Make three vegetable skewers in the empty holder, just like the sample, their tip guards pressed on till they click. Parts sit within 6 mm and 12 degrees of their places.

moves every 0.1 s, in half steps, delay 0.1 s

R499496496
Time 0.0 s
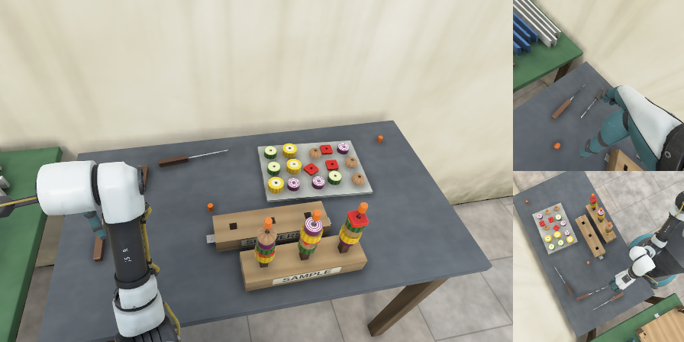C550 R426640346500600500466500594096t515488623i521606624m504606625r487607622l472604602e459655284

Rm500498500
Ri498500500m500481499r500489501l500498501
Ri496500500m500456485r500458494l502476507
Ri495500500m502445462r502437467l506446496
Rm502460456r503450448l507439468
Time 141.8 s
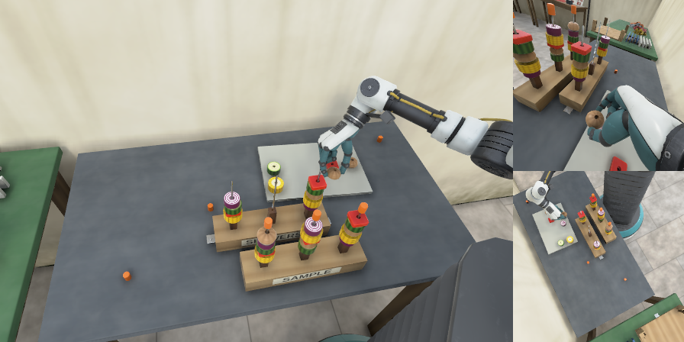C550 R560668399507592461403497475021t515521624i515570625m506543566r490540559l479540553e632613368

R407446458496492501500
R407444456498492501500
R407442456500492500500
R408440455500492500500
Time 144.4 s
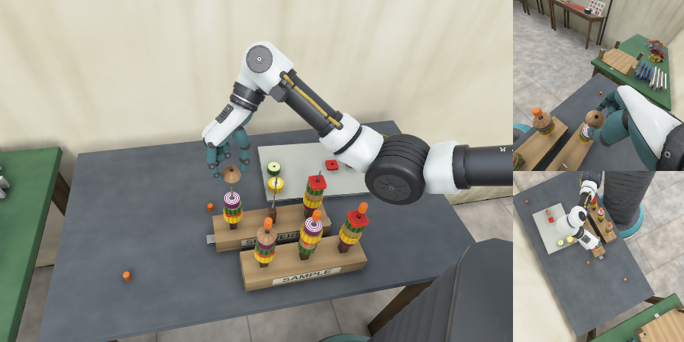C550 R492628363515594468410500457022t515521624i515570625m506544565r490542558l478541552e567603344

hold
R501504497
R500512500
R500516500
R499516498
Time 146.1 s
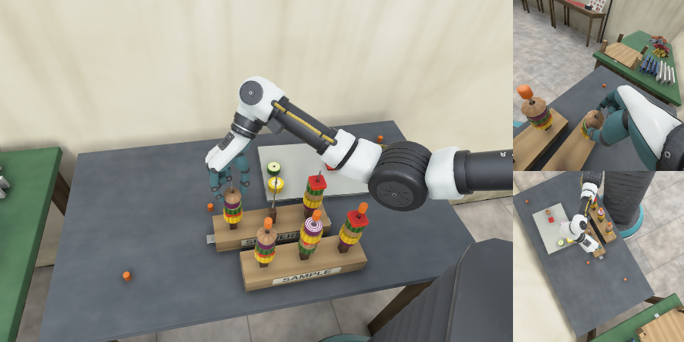C550 R492646363515594468410500457024t515520624i515572625m506544565r490542558l478541552e569605343

Rt500488500i500512500m500499504r500500502l500500502
Rt500491500m500500506
Rt500495500m500499507r500499506l500498505
Ri500502500m500500505
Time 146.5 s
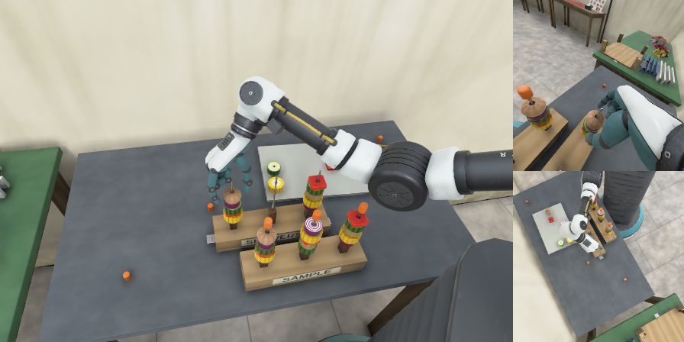C550 R492646363515594468410500457039t515510624i515583625m506544570r490542560l478541554e569606343

R499486503m500500503r500499505l500500503
R497470509l501500502
R500458525500508500500m500500501
R507452542498518501500t500501500i500499500
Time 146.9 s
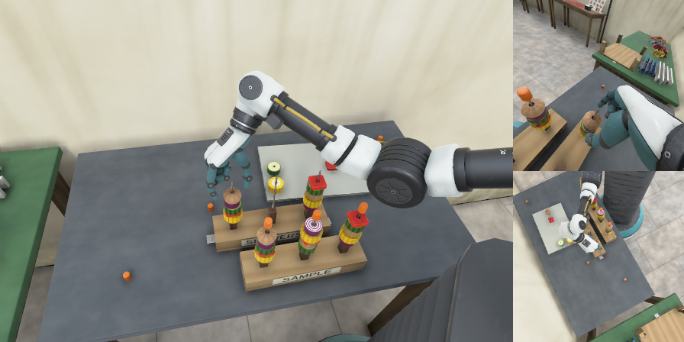C550 R491643365515594468409500458040t515509624i515584625m506544574r490540566l479539559e568604344

R517466555496526499500t500503500i500497500
R525488559494532500500t500507500i500492500m500500498r500500498l500500499
R531512557494536502500t500502500i500497500m501500500r499500500l500500501
R532524555494538502500t500506500i500494500m500500499r500500499l500500499
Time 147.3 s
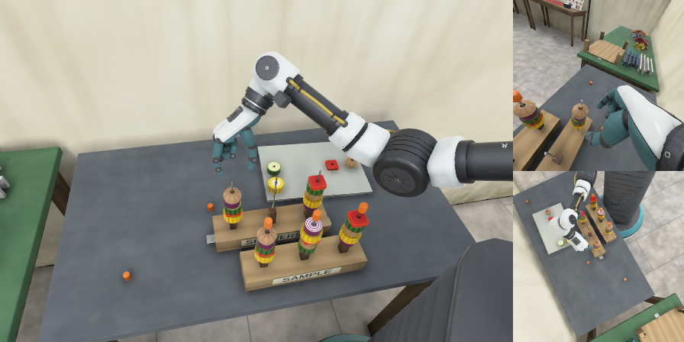C550 R495638376508593463403499476033t515514624i515579625m506544573r490540565l479539558e572605350

R531528551494536502500t500499500i500502500m500500501r500500501l500500501
R533532551496536501500
R534536548496538501500t500497500m500500501
R535538550494538502500
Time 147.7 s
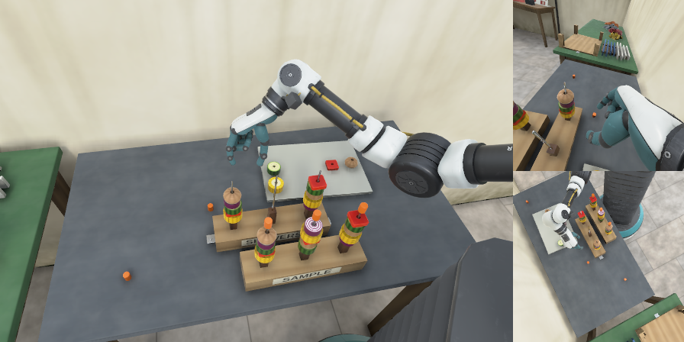C550 R501645387496591459400497502033t515514625i515580625m506544574r490540566l479539559e583611354

R534540548494538502500
R534542548496538501500
R535544546496536499500
R535544546496536499500
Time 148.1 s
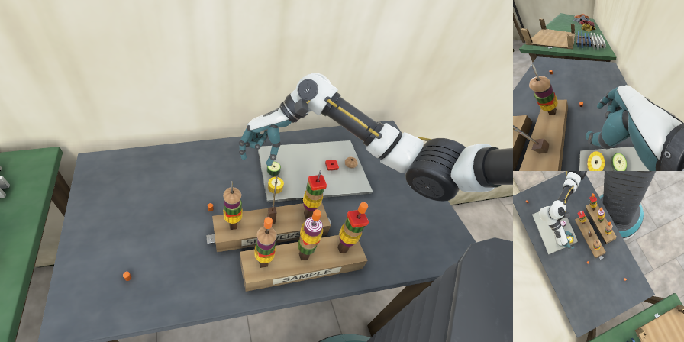C550 R507654398484589458405497530034t515513625i515580625m506544574r490540566l479539559e595616356

R535546546494536502500
R535548544494538502500
R535550546496538501500
R535550544496538501500
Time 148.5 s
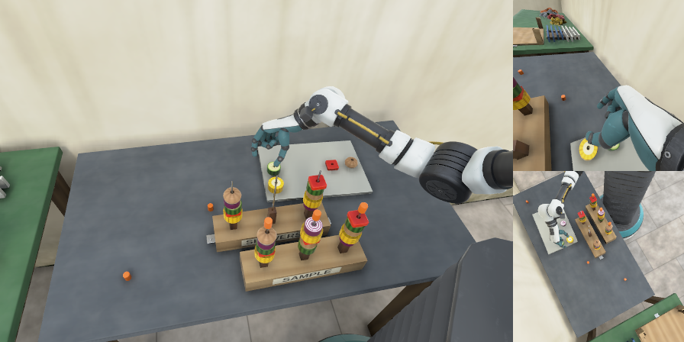C550 R514664408473587460416498554034t515513625i515580625m506544574r490540566l479539559e603618357

R533550540496534501500
R532550536496532501500
R524544530498526501500
R516534518498518501500
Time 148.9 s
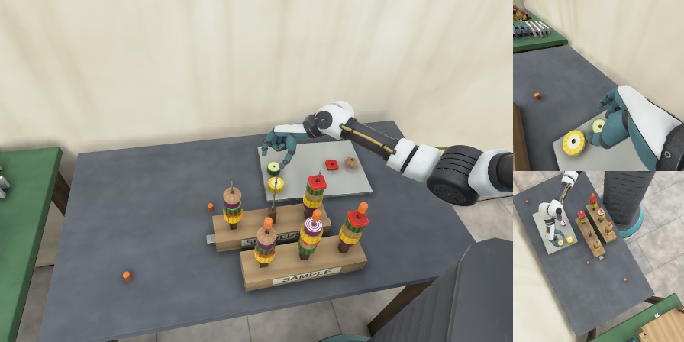C550 R521675417463586465431500572034t515513625i515580625m506544574r490540566l479539559e607620356

R506518506
R503506501
hold
hold
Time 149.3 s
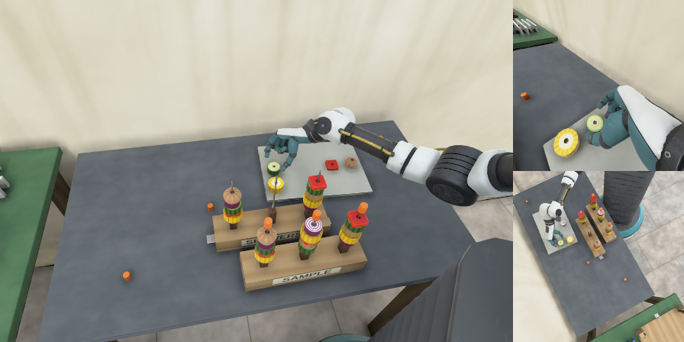C550 R522680419461585466435500576034t515513625i515580625m506544574r490540566l479539559e607620356

R501498497
R501508497502502499500
R501520496
R499524496
R499522498t500506500i500495500
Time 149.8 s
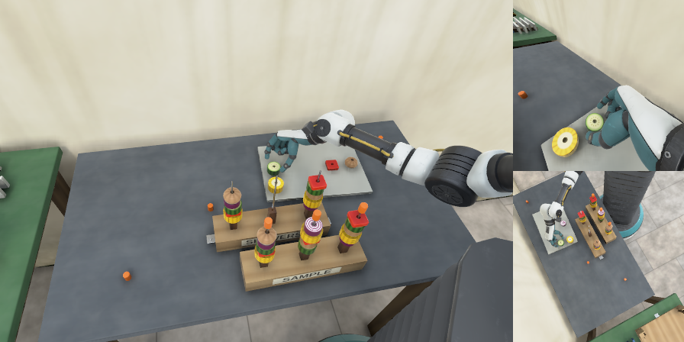C550 R522682419461586467435500576034t515513625i515580625m506544574r490540566l479539559e606620356

R499516498
R501512497i500495500
Rt500504500i500495500
Rt500504500i500495500
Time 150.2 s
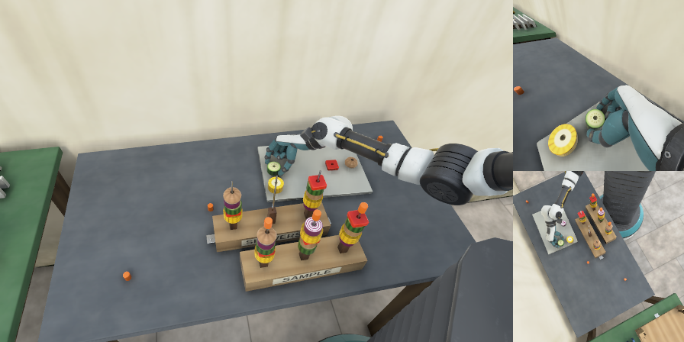C550 R522687419461586467435500576027t515518625i515576625m506544574r490540566l479539559e603619356

Rt500504500i500495500
Rt500502499i500497499
Rt500507499i500493499m500500498r500500498l500500499
R501488496t501510498i501490498m500500497r500500497l501500497
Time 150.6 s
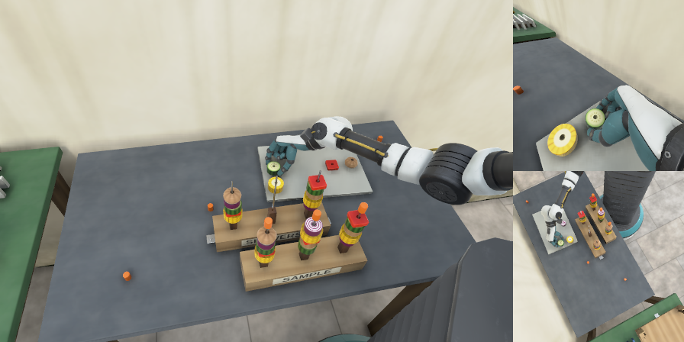C550 R522687419461586467435500576024t515519624i515573625m506544574r490540566l479539559e603619356

R500472494500498500500t501509499i501492499m500500497
R500448485500494500500t501509498i501492498m500500497r500500497l501501497
R500424473500490500500t500508499m500500497r500500497
R498408459500484500500m500500497l500500498
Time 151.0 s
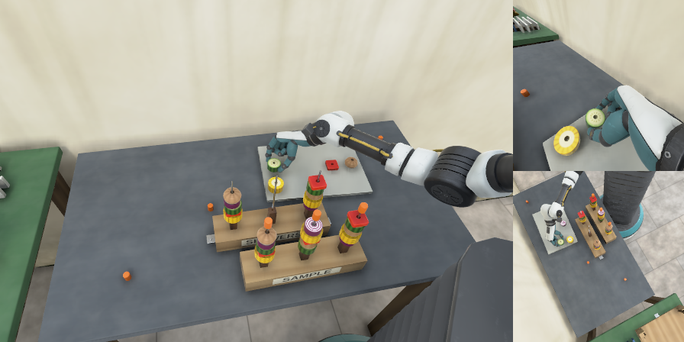C550 R522680417462586466433500575022t515521624i515572625m506544570r490540562l479540556e606620356

R495402451500478500500t500507499i501493499m500500497r500500497l500500498
R493402444500474500500m500500497l500500498
R493404437498472501500m500500497r500501498l500501498
R494408435498470501500
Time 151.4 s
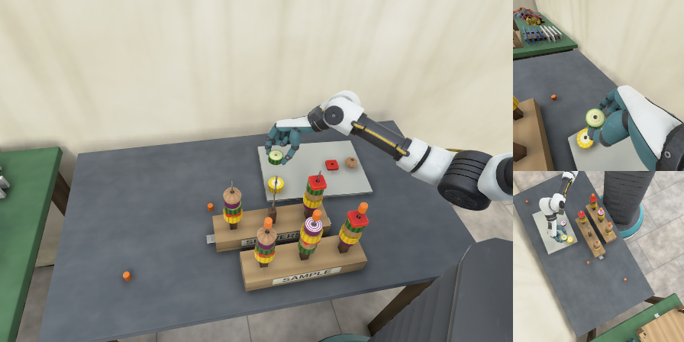C550 R521661407467586461423500564023t515520624i515571625m506544566r490540559l479540553e613622355

R493410431498468501500i500494499m500501499r499502499l500501499
R491412425500466500500
R490414421500464500500
R489420418498464501500
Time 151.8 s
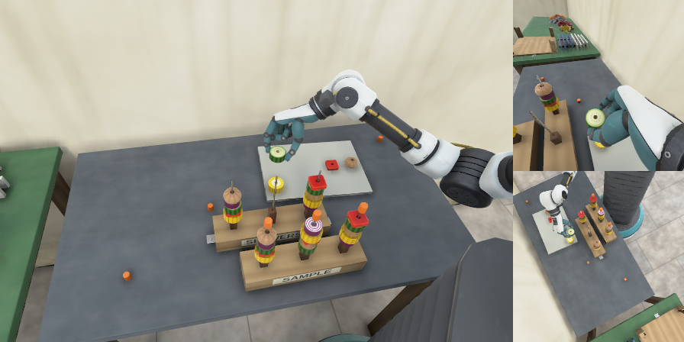C550 R520645395475586456412500548023t515520624i515572625m506544565r490542558l478541552e615622356

R488424414498462501500
R488436416497462499500
R490452421497464499500
R492470435498470501500
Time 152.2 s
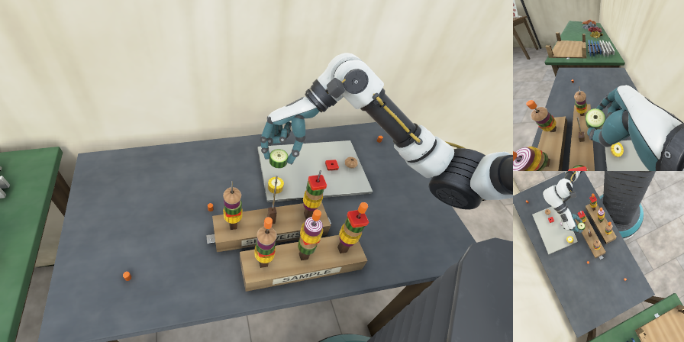C550 R518630376490586450402500521023t515520624i515572625m506545565r490542558l478541552e608621355

R494488454501480502500
R498498473500488500500
R500500487
hold
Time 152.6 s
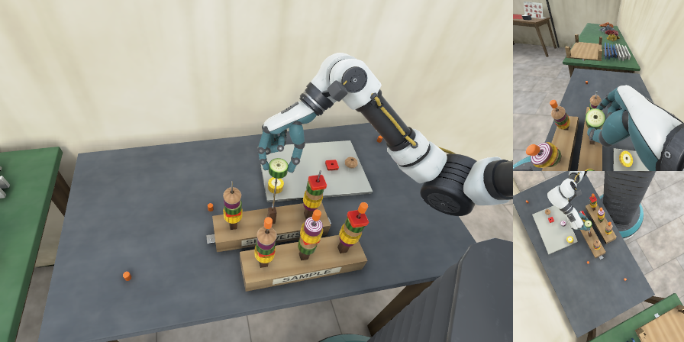C550 R517628368496586449400500508023t515520624i515572625m506545565r490542558l478541552e603622352

hold
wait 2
R499496496
hold
R499496496
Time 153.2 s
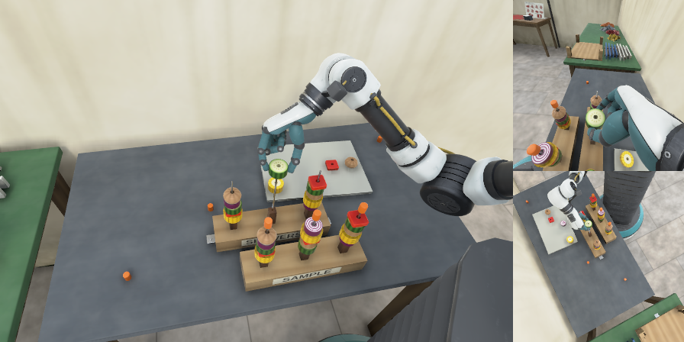C550 R517628368496586449400500508023t515520624i515572625m506545565r490542558l478541552e603622352

hold
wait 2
R501504497
R499512498498500501500
R499518498
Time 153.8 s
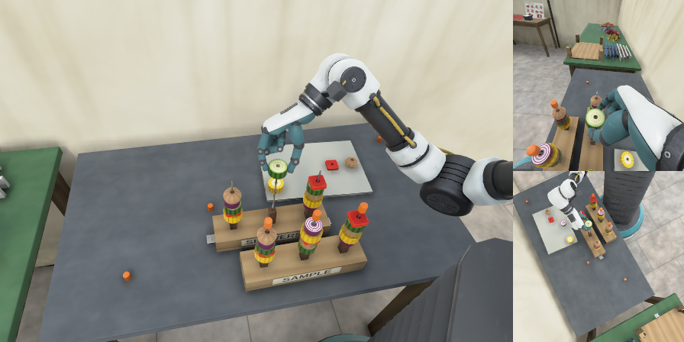C550 R517628368496586449400500508023t515520624i515572625m506545565r490542558l478541552e602622351

R501518497
R501518497
R501518497
R501524497
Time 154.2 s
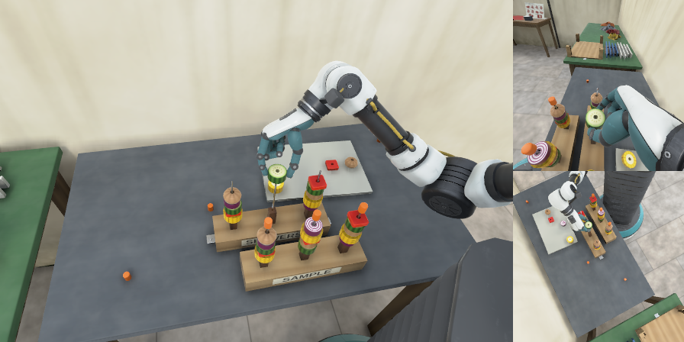C550 R517633368496585448400500508023t515520624i515572625m506545565r490542558l478541552e603623350

R501536497
R501558496
R501576496
R501588497
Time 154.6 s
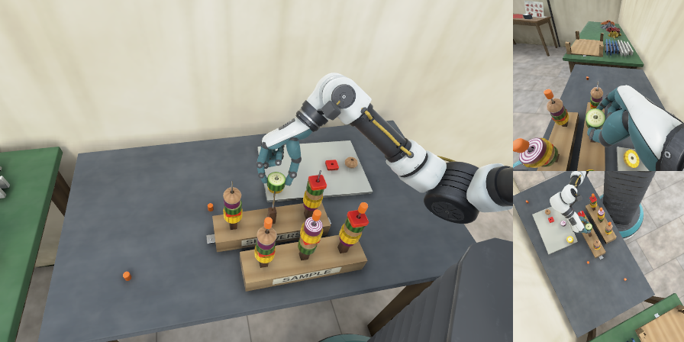C550 R517641368496585448400500508023t515520624i515572625m506545565r490542558l478541552e605624348

R501590497
R501576497
R499556498
R499534498t499507499m500500501
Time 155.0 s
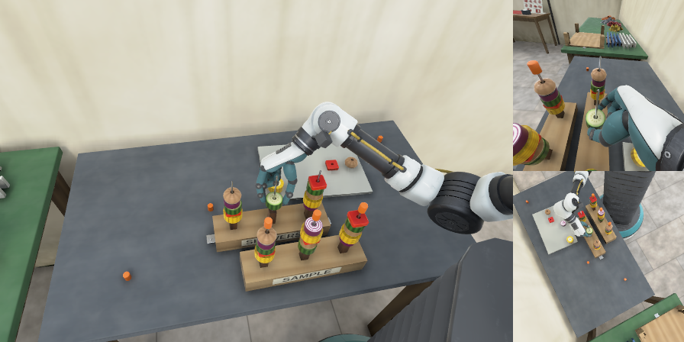C550 R517659368496585447400500508023t515520624i515572625m506545565r490542558l478541552e606627344

R501518497t499505499i501495499
R501508497t500502500i500498500m500499500
R501502497t501499500i500501500m500500499
Rt501497500i500503500
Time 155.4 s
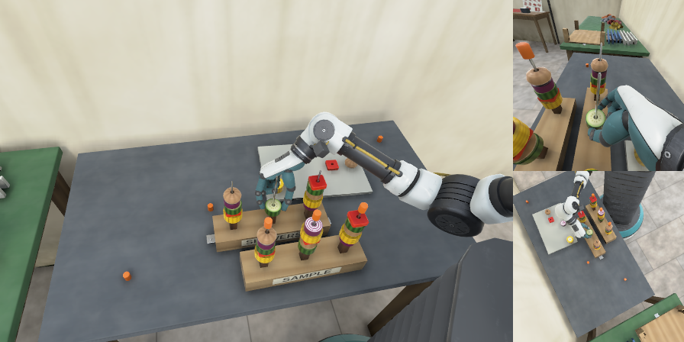C550 R517665368496585448400500508023t514520624i515572625m506544565r490542558l478541552e605627343

Rt500495500i500505500
Rt500489500i500511500m500499504r500498503l500498502
Rt500492500m500499507r501497504l501498503
Rm500499507r500499506l501499505
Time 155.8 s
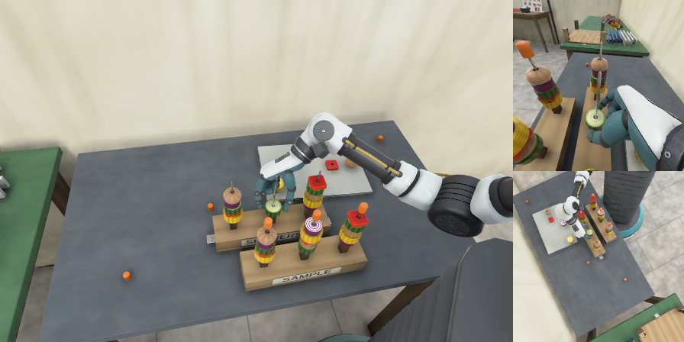C550 R517665368496585448400500508032t515514625i515578625m506544565r490541558l478541553e605627343

Rm500500505
R501488504m500500503r500501503l500500503
R502474514t500502500i500499500m500500502r500500503l500500503
R515464533500502500500t500504500i500497500r500500502l500500502
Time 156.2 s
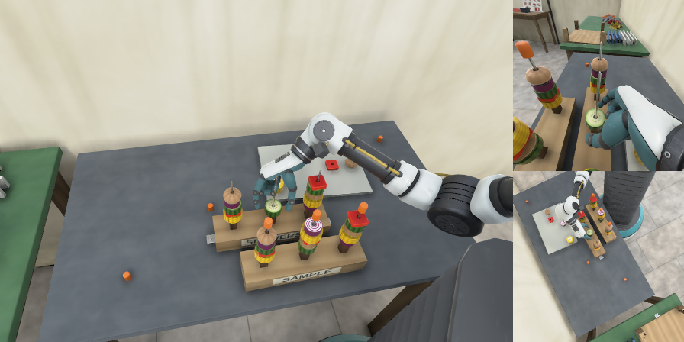C550 R517664368496585448400500508040t515509624i515584625m506543573r490540564l479539558e605627343

R531464553497504499500t501508500i501492500m500500499r500500499l500500499
R553482567496508499500t500501500i500498500m500501500r500500499l501500500
R568508571494510500500t500506500i500494500m500500499r500500499l500500499
R581530565494512500500t500498500i500501500m500500501r500500501l500500501
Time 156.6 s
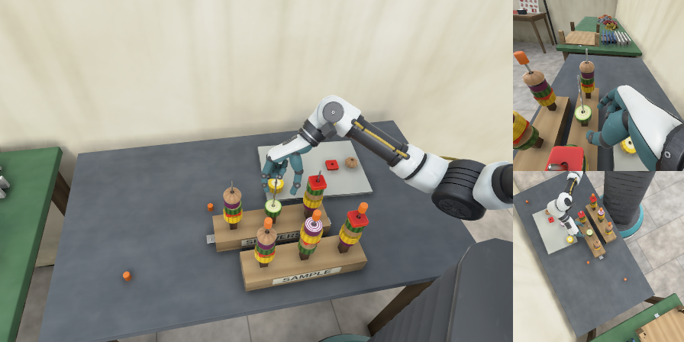C550 R523659378495584447401501511032t515515624i515579625m506543573r490540565l479539559e611624352

R582536560494514500500
R584538560496516499500t500497500i500503500
R584536560497518499500
R586534559497520499500
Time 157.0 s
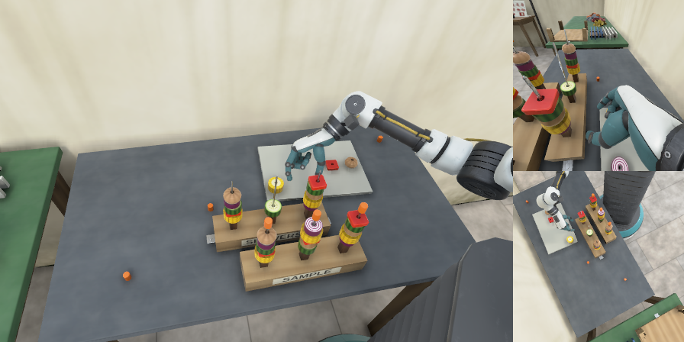C550 R539666392490582444402502520033t515513624i515580625m506543574r490540566l478539559e626619361

R586530561500520500500
R586526561502520499500
R587522563502522499500
R585516564504524499500
